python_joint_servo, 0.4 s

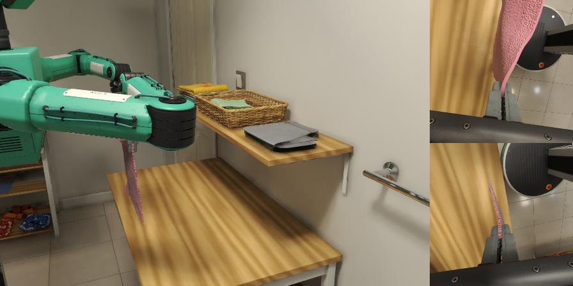R joints 83 33 -84 129 90 -85 6, 387 -48 316, -8 17 -98, -100 1 8, 3. L joints 93 62 -95 135 97 -79 -17, 388 208 317, -9 -18 -98, -100 0 9, 3. Torso joints 720. Base. Camera 228 -1192 679, 34 89 -30, 93 -37 -2
right.servo_j([1.444, 0.580, -1.466, 2.249, 1.571, -1.488, 0.102])
right.gripper.move(0.003)
left.servo_j([1.620, 1.076, -1.652, 2.355, 1.700, -1.380, -0.302])
left.gripper.move(0.003)
torso.move(0.720)
base.move(0.000, 0.000, 0.000)

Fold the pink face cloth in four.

right.servo_j([1.436, 0.581, -1.468, 2.260, 1.575, -1.485, 0.113])
left.servo_j([1.614, 1.081, -1.654, 2.369, 1.700, -1.380, -0.291])
left.gripper.move(0.000)
